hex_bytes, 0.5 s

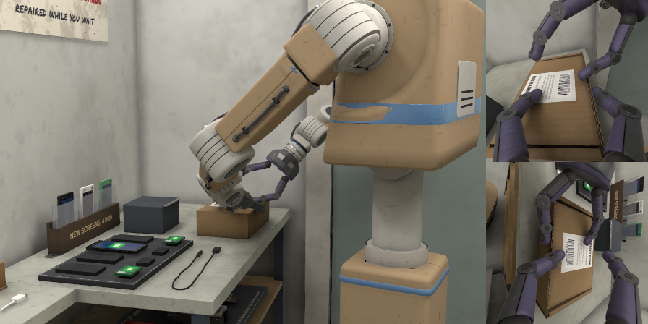R 27 310 1536, -68 71 -19, -74 -65 20, 61, tips 0 -11 146, 0 67 147. L -4 331 1512, 17 39 91, 96 16 -25, 79, tips 0 47 146, 0 -48 147. Base. Camera 398, 0 14 99, 100 0 0

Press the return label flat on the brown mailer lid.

8F276C5C15917A578A73580071B7FA8007617FF9476E179D94B7DE60B8C48008178008008EE801800800800
